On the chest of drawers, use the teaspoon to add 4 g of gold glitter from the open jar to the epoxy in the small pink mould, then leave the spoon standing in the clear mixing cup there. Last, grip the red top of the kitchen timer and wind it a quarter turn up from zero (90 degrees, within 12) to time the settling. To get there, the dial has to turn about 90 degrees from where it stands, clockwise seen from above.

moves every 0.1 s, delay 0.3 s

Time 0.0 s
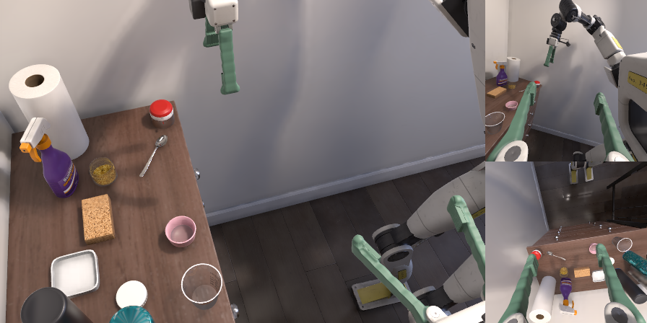C554 R487642410500600500528500404124e529553468 L550626319468507594593486533124e638657221

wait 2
R498501498500499500500
R496501495499498501500
R494502492498496502500
R492503489497494503500e495508501
R490504487497493504500e493511501
R487504484496492504500e492511500
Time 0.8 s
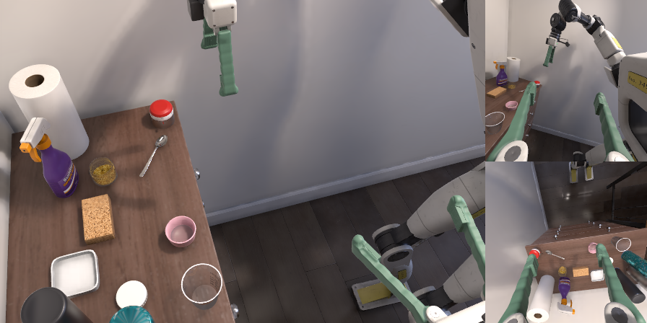C554 R485642408499600499530499405124e529553468 L550626319468507594593486533124e638657221

R485503481495491505500e491513500
R483504478494490506500e491515500
R481504476494489507500e490517499
R479503475494488509500e490518500
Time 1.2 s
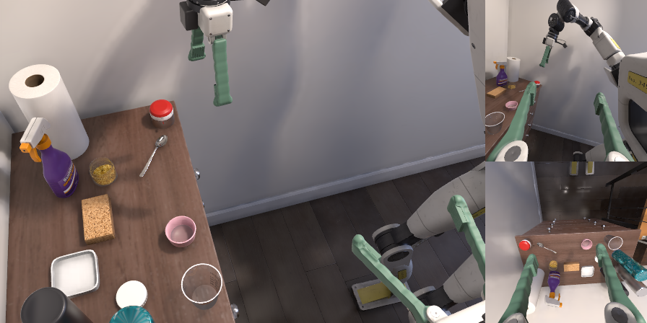C554 R481644403495600494539497408124e526557467 L550626319468507594593486533124e638656221

R477502474493488510500e490520502
R476502473492489510500e490521502
R473500473492489511500e489524501
R472499474493490512500e489527501
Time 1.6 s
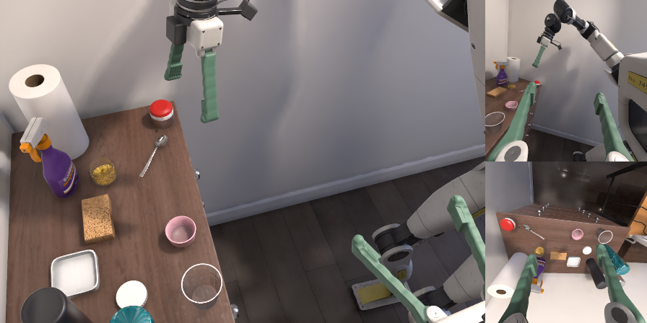C554 R473645392486598484555494417124e522564466 L550626319468507594593486533124e638657221

R470499476493491513500e490528502
R468498479493492513500e491528503
R466496483493493514500e492530504
R465497487494495514500e493531505
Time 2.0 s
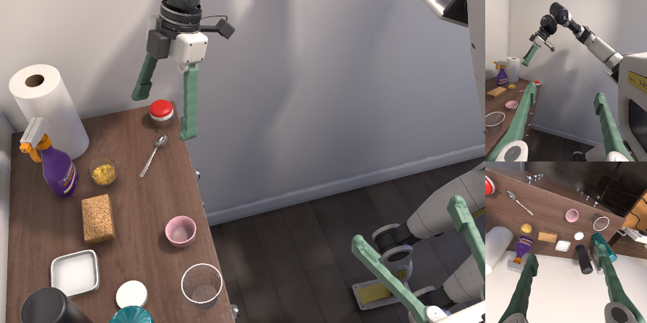C554 R460646379473591469570497429124e517575466 L550627319468507594593486533124e638657221

R464498492495498514500e493532503
R463498496495499513500e495534504
R464501500496501512500e496533503
R466504504497503511500e497534502
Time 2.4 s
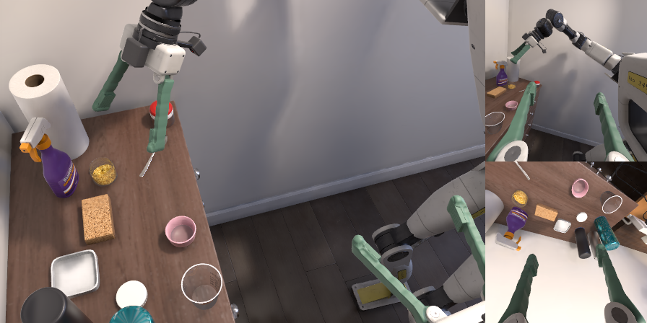C554 R444644372459581458577505436124e513587467 L550626319468507594593486533124e638657221

R468506506497505509500e498534500
R471513508497506506500e498536497
R474514508497507505500e500535498
R477520511497508503500e501535497
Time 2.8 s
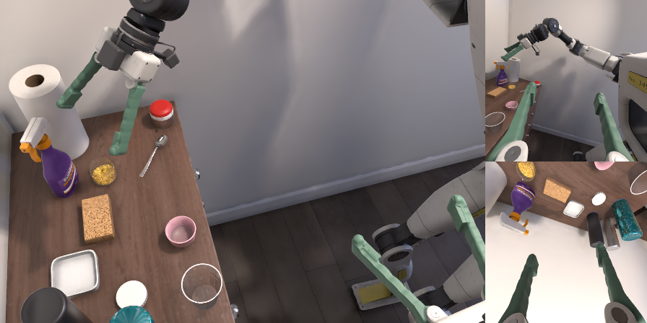C554 R430644372447572455574514435124e511601467 L550626319468507594593486533124e638656221

R480522513497509501500e502534496
R483526514497510500500e503533495
R487530514497510498500e505533496
R489532516498510497500e506532494
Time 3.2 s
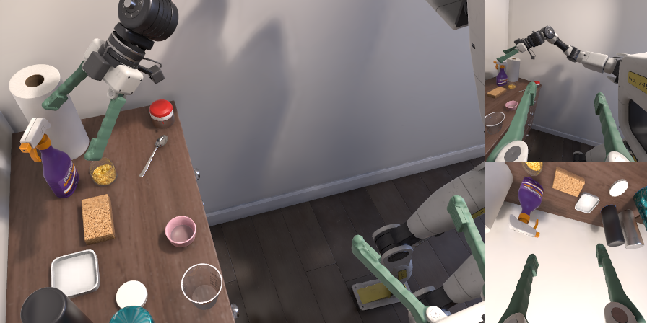C554 R417652377438567459565515426124e511617465 L550626319468507594593486533124e638657221

R491536518498509496500e506531494
R494537519498509496500e507529496
R497538520499510495500e508528496
R499537520500509495500e508525496
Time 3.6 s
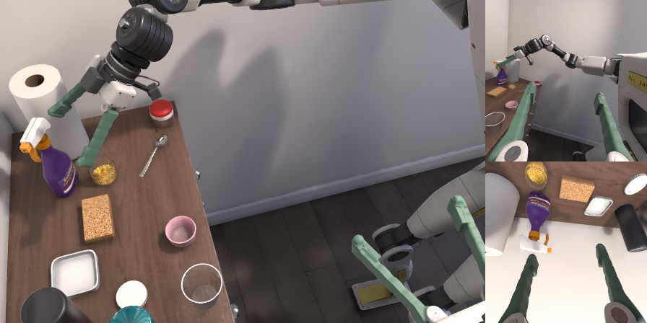C554 R412666384435568466554509416124e512631463 L550626319468507594593486533124e638656221

R501538520500508494500e509524497
R503536520500508494500e509522497
R505535519501507495500e509520498
R506531517501506495500e508517499
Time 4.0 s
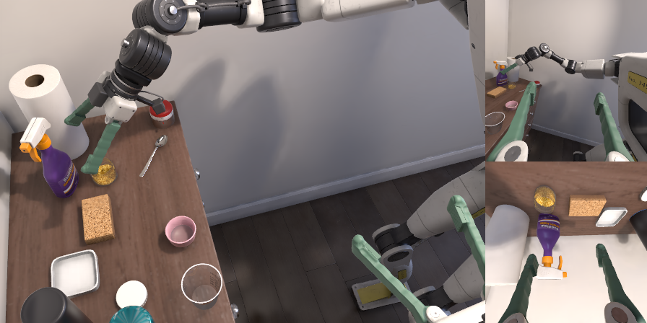C554 R411681392437572472544505410124e516643461 L550626319468507594593486533124e638657221

R506528516500506495500e507515498
R506525514501505496500e506513499
R505521511501504497500e505510499
R505516509500503497500e504508499
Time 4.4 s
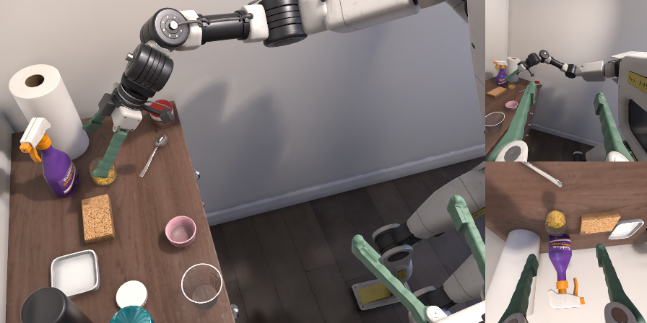C554 R413698401441578480534501406124e519651460 L550626319468507594593486533124e638657221

R504511506500502498500e503505499
R502507504e502503499
R501502501500501499500
R501501500
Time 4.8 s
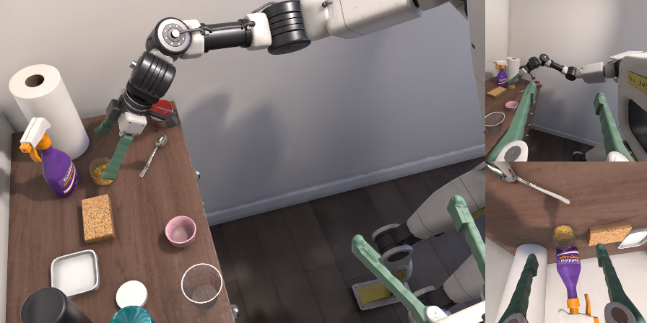C554 R415706406444581483529500404124e522656459 L550626319468507594593486533124e638657221

hold
hold
R496506499500500501460
R493513498501500501460
R491518497501500500460
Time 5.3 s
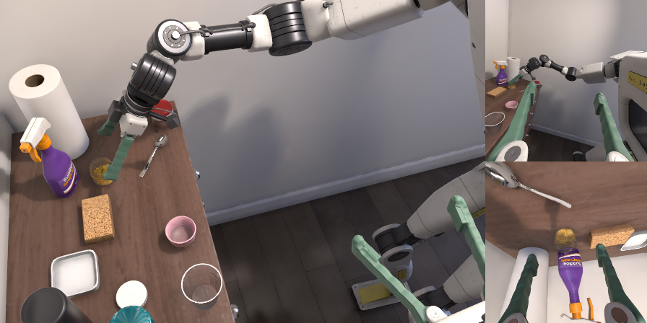C554 R415708407445582484528500404124e522657459 L550626319468507594593486533124e638656221

R490519497500500500469
R491520497
R491519497
R492517498
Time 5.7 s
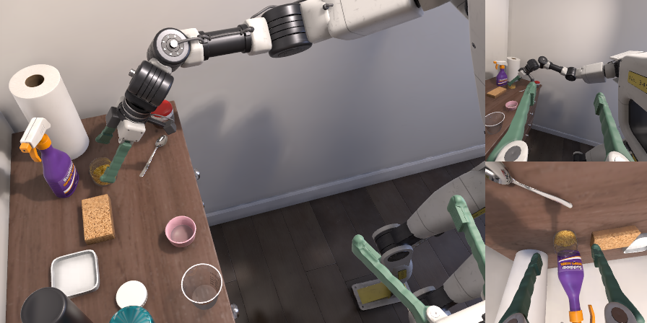C554 R413713406445582485528500404099e522657457 L550626319468507594593486533124e638656221

R494513498
R497507498
R499502500
hold
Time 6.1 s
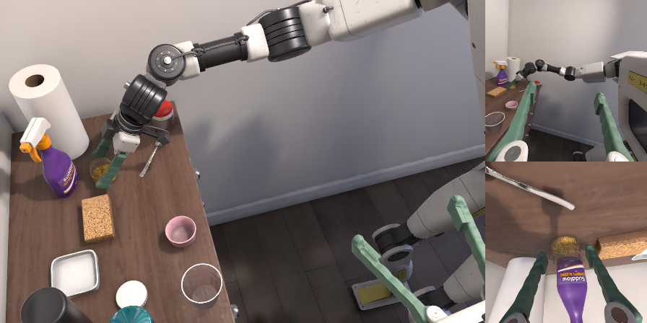C554 R409721405445582484528500404082e521655452 L550626319468507594593486533124e638656221

hold
R500500500500500500473
hold
hold
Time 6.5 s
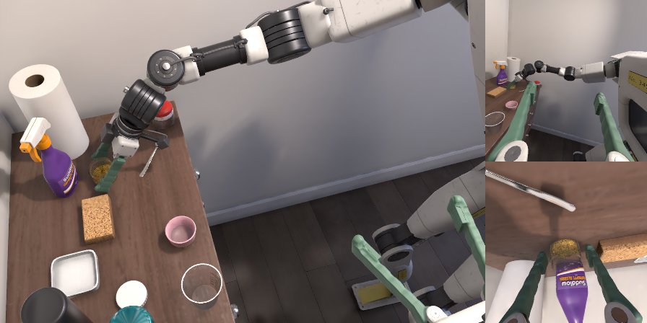C554 R408723404445582484528500404082e520655451 L550626319468507594593486533124e638656221

hold
hold
hold
hold
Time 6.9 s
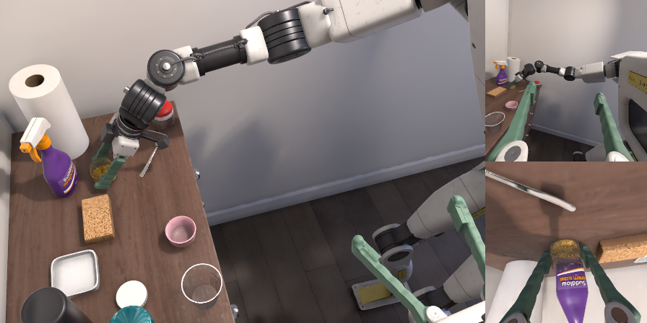C554 R408723404445582484528500404064e520655451 L550626319468507594593486533124e638656221

hold
R504492500
R509484499
R519482497
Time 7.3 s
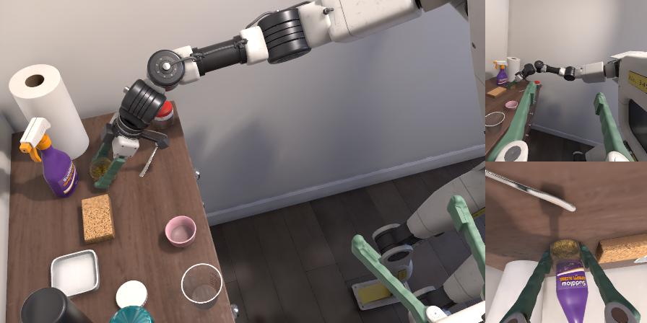C554 R408723404445582484528500404060e520655451 L550626319468507594593486533124e638656221

R528485495
R533489496
R535492495
R535496495e514517512
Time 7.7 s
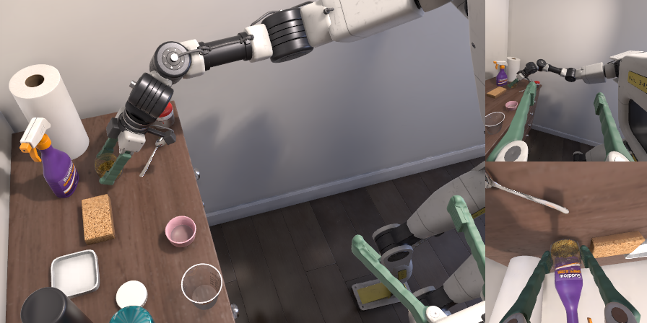C554 R413718404445582484528500404060e523658455 L550626319468507594593486533124e638656221

R536500495e514516510
R536503494
R535504494
R535508494
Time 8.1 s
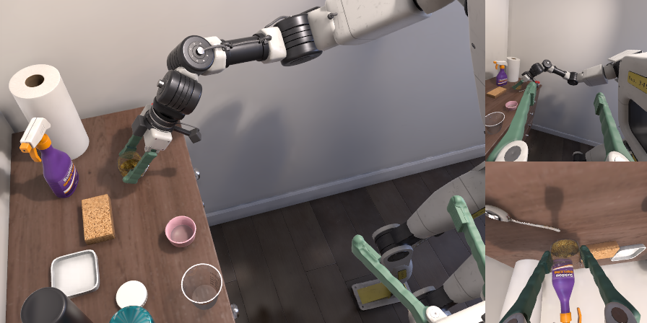C554 R428713402444581484527501404060e530667462 L550626319468507594593486533124e638657221

R534512495
R527517496
R519519497
R510515498
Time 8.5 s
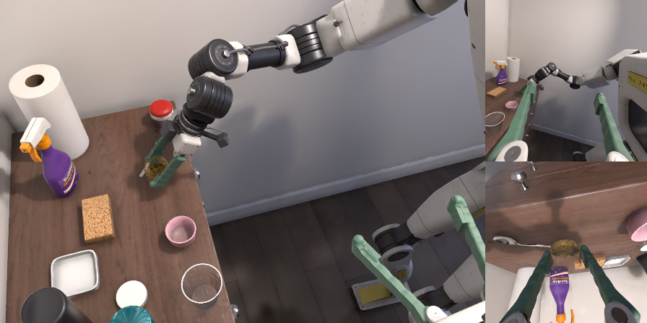C554 R443715400444582484528500404060e537675464 L550626319468507594593486533124e638657221

R503510499
R500505500
hold
hold
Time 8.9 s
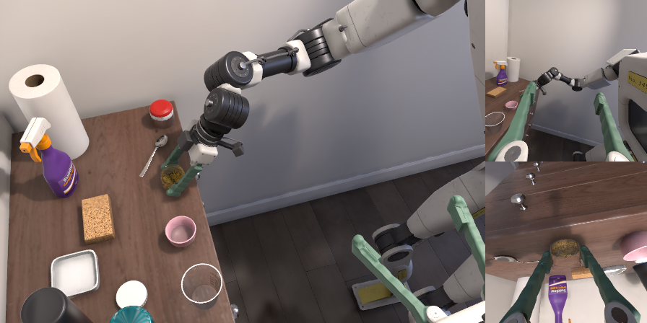C554 R452722398445582485528501404060e543679467 L550626319468507594593486533124e638657221

R500501500500500500518
hold
hold
hold
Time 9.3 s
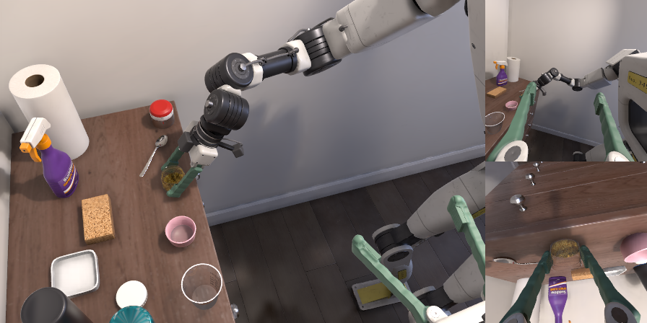C554 R452723398445582484528500404060e543679468 L550626319468507594593486533124e638657221

hold
hold
hold
hold
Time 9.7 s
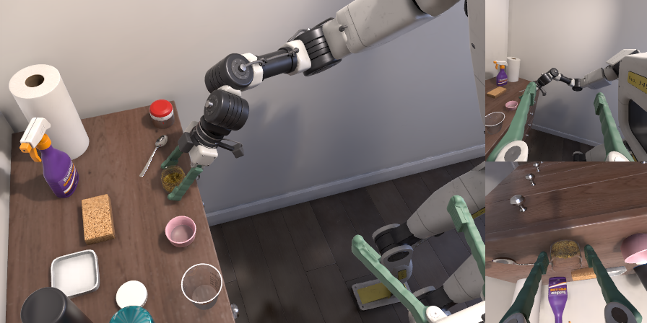C554 R452723398445582484528500404078e543680468 L550626319468507594593486533124e638657221

R500494500
R500487500
R500481500
R500478500e492496489
R500481500
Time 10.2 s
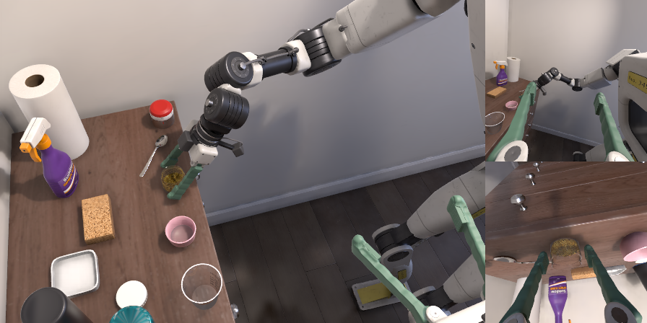C554 R452721398445582484528500404078e543680467 L550626319468507594593486533124e638657221

R499487500
R500494500
hold
hold
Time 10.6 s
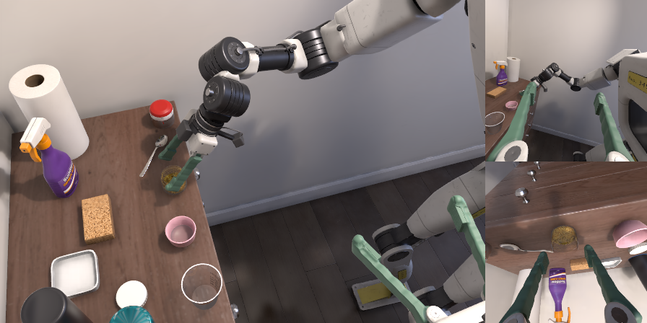C554 R452713398444582484528500404078e541678463 L550626319468507594593486533124e638657221

hold
R499500500
R498500500
R496499501501500501500
R493498502502499501500e498499498
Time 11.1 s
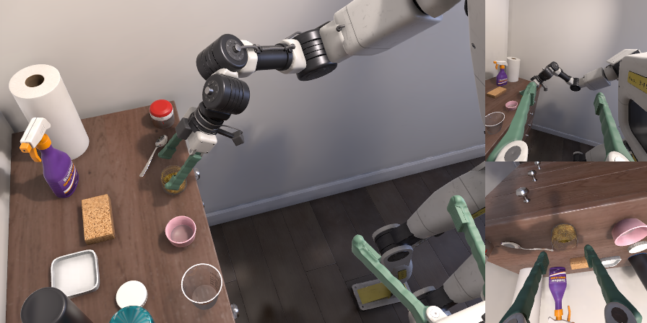C554 R452712398445582484528500404078e540678462 L550626319468507594593486533124e638657221

R490497503503499501500e497499495
R487497504504499501500e496497495
R485497506504499501500e495496495
R483496507505499501500e494496494
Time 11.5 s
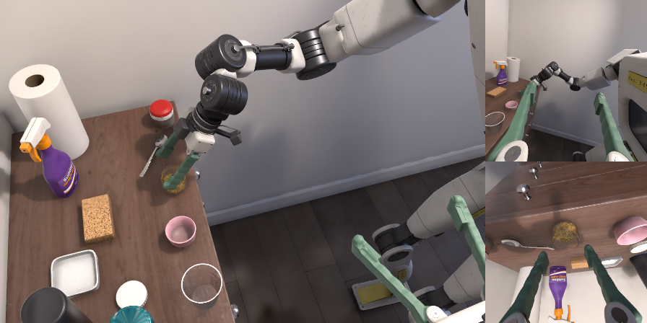C554 R451712399444582485528502404078e539677461 L550626319468507594593486533124e638657221

R482495508506498501500e493495492
R481495509507498500500e493494492
R480496510507498500500e493494491
R480495510508498500500e492493491
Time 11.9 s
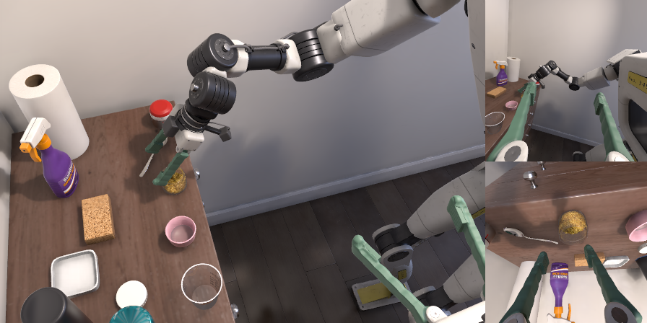C554 R444710401443582490530509405078e537676459 L550626319468507594593486533124e638657221

R481497512509497499500e491492491
R481496512509496498500e491491490
R483498513509496497500e491490489
R485498513510496496500e490489489
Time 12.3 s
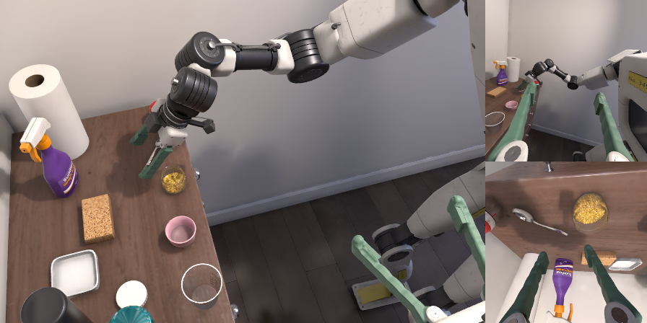C554 R435708405444583497533519408078e533673454 L550626319468507594593486533124e638657221

R487499512510496495500e490489488
R489499512509495494500e491489488
R491500511509494492500e491488488
R494501510509493491500e491487488
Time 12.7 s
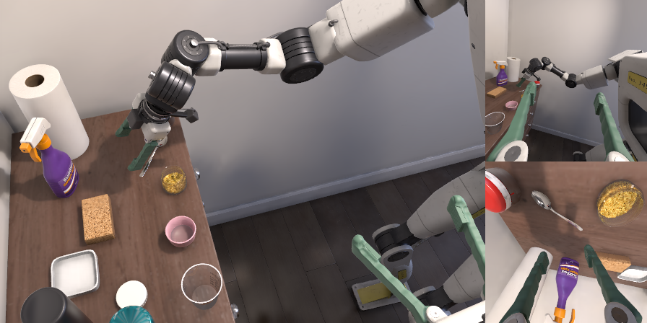C554 R428707410448585504540528413078e529668449 L550626319468507594593486533124e638657221

R497502508508493491500e492487489
R500502507507492490500e492487489
R502502506507492489500e492487488
R505503504506492489500e493487488
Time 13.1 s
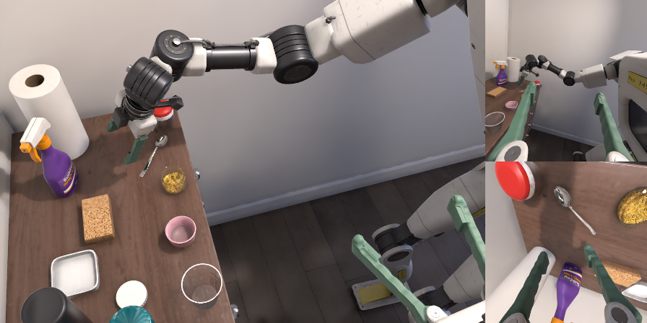C554 R423707415458590512551535421078e524662444 L550626319468507594593486533124e638657221

R506502502505491489500e493487489
R508502501505490489500e494487489
R510503499504491488500e495487489
R510501498502491489500e495487490
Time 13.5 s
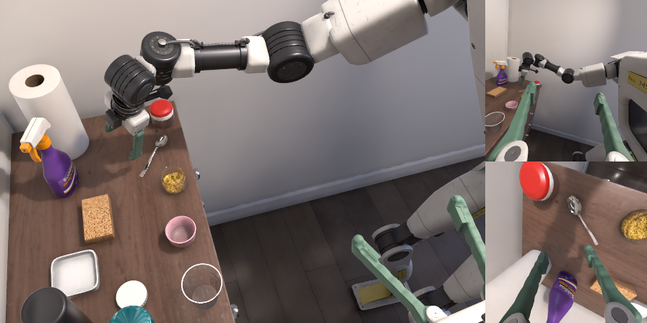C554 R424709418471594517566533432078e521656438 L550626319468507594593486533124e638657221

R511502498502491489500e495489491
R511501497501492490500e495489491
R511500496500493490500e496490492
R510499497500493491500e497490493
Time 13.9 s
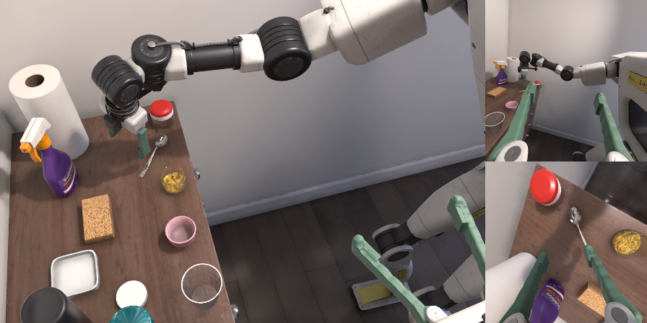C554 R428710418487597519581521446078e518650434 L550626319468507594593486533124e638656221

R510500497500493493500e497492494
R508499496500494494500e498493495
R507500497500496495500e498494495
R505500498500497496500e499495496
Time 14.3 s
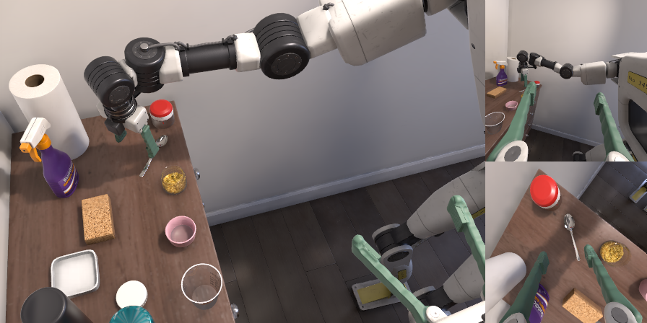C554 R432710417499598519589510455078e517646431 L550626319468507594593486533124e638657221

R503499499500498497500e499497497
R502500499e499498499
Re500499500
hold
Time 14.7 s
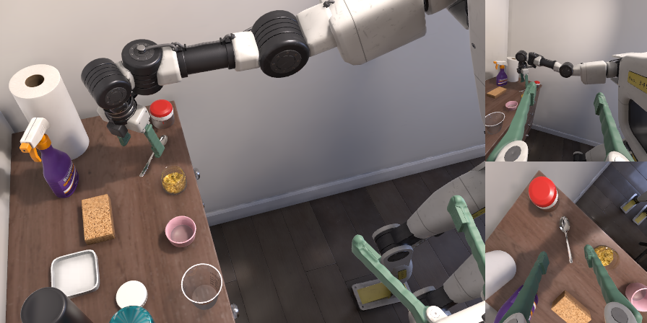C554 R436710416506598519593502462078e516643429 L550626319468507594593486533124e638656221

R500500500
hold
R500501500500500500460
R501505501500500500460
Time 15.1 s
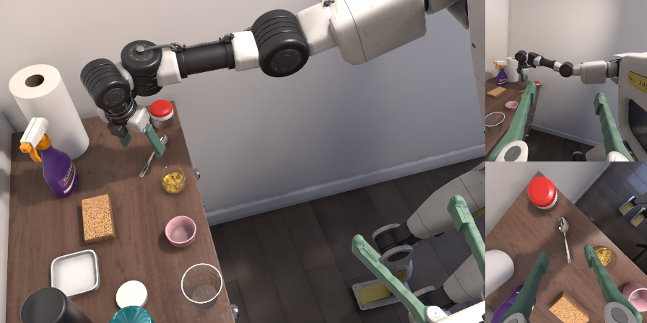C554 R436710416507598520593500464078e516643428 L550626319468507594593486533124e638656221

R501509503500500500460
R501511504500500500460
R501511503500500500460
R502512503500500500473
R502512503
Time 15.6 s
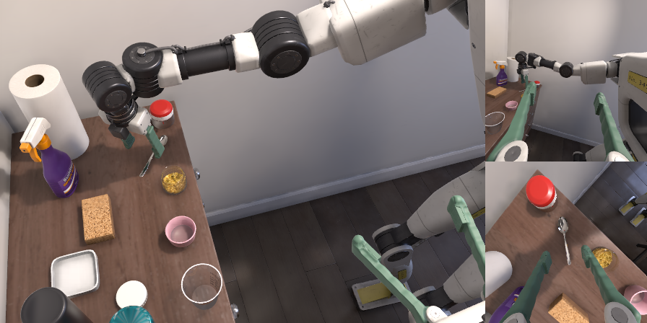C554 R437712416507598520593500464059e516644429 L550626319468507594593486533124e638656221

R501512502
R501512502
R501511502
R501512501
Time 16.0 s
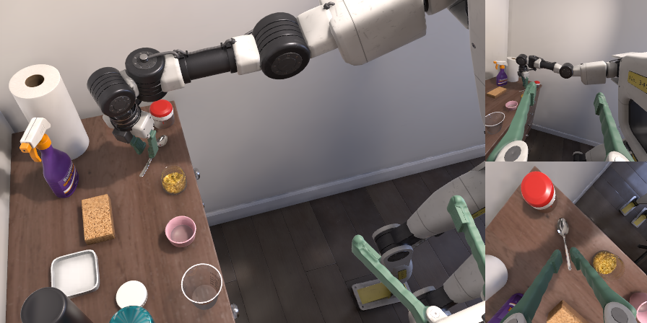C554 R437716417508598520593500464018e517645430 L550626319468507594593486533124e638656221

R500511500
R500510500
R500509500
R500507500
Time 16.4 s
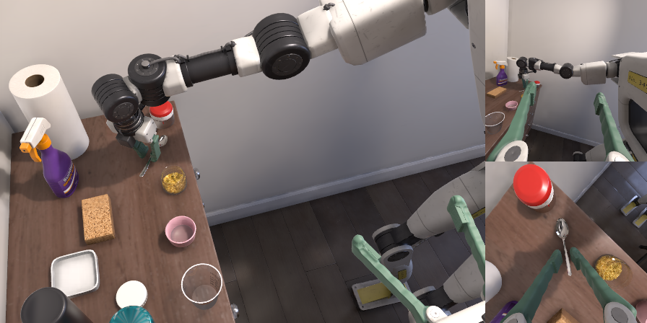C554 R438722418508598520593500463018e517646430 L550626319468507594593486533124e638656221

R499504500
hold
hold
R500502500500500500482
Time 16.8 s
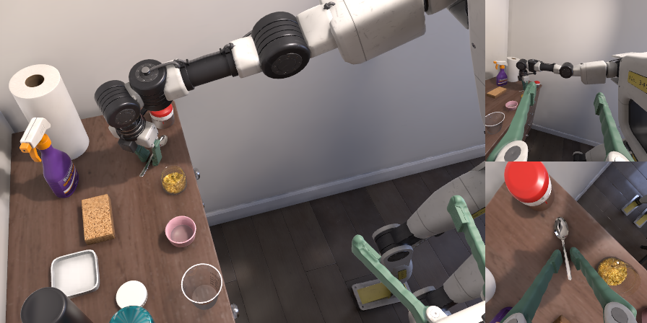C554 R438726418508598520593500464018e516644429 L550626319468507594593486533124e638656221

hold
hold
R500502501
hold
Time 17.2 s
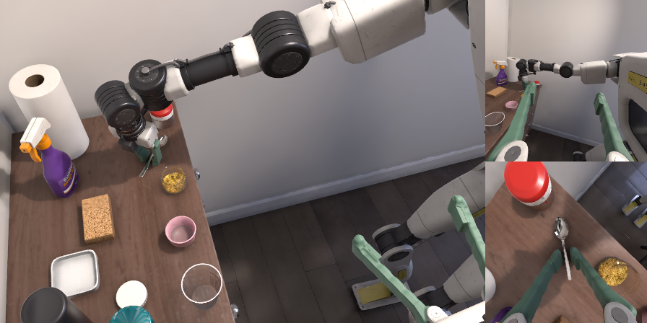C554 R438726418508598520593500464018e516644429 L550626319468507594593486533124e638656221

hold
hold
hold
R500497500
